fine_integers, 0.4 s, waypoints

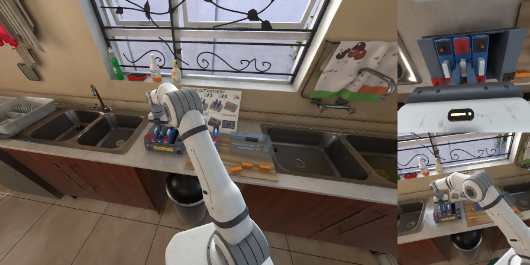R 693 178 119, 0 0 -100, -42 -91 0, 12. Base. Camera 6 129 673, 73 -19 -66, -26 -97 0
69338,17778,11902,30684,-6673,12,1178,0,0,0

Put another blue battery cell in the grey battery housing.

69239,17714,11670,30670,-6667,14,2178,22,-1,0
